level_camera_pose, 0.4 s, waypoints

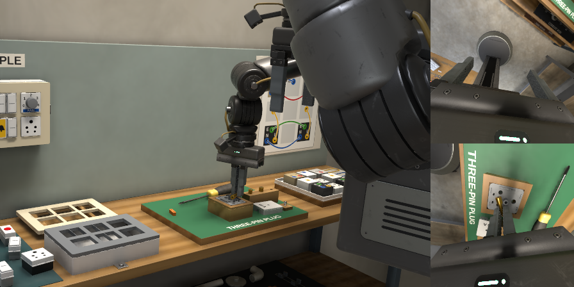R 86 407 1282, 0 100 0, -90 0 44, 6. L 141 117 884, 0 100 0, 56 0 83, 110. Camera 1344, 2 22 98, 100 -7 0
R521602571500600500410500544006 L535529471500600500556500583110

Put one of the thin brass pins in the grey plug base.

R515599565500600500400500500000
